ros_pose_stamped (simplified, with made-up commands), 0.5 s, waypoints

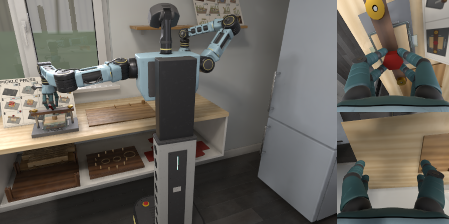R 348 -217 317, 0 0 -100, 0 100 0, 112, tips 19 -66 131, 19 66 131, -19 66 131, -19 -66 131. L 276 629 152, 0 0 -100, 98 -22 0, 18, tips 19 16 131, 19 -19 131, -19 -17 131, -19 19 131. Base. Camera -1171 376 656, 88 -28 -38, -30 -95 1
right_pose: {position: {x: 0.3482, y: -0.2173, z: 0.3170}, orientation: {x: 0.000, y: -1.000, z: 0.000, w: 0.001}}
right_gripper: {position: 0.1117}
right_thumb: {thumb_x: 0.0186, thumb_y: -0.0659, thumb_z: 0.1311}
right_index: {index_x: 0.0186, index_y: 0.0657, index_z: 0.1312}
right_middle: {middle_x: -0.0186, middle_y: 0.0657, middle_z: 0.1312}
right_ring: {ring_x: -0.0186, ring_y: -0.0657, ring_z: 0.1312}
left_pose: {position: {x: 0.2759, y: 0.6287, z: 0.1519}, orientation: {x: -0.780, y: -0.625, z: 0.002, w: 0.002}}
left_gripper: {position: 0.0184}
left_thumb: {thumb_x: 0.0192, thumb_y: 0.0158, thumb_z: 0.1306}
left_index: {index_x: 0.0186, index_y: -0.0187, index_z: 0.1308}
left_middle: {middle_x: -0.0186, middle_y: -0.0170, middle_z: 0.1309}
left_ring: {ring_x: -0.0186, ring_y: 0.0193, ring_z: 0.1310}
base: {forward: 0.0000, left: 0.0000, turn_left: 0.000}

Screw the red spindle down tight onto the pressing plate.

right_pose: {position: {x: 0.3477, y: -0.2177, z: 0.3171}, orientation: {x: 0.000, y: -1.000, z: -0.001, w: 0.001}}
left_pose: {position: {x: 0.2756, y: 0.6272, z: 0.1513}, orientation: {x: -1.000, y: -0.026, z: -0.001, w: -0.002}}
left_gripper: {position: 0.0034}
left_thumb: {thumb_x: 0.0189, thumb_y: 0.0071, thumb_z: 0.1276}
left_index: {index_x: 0.0186, index_y: -0.0030, index_z: 0.1249}
left_middle: {middle_x: -0.0186, middle_y: -0.0014, middle_z: 0.1249}
left_ring: {ring_x: -0.0186, ring_y: 0.0026, ring_z: 0.1251}
base: {forward: -0.0001, left: 0.0000, turn_left: 0.000}
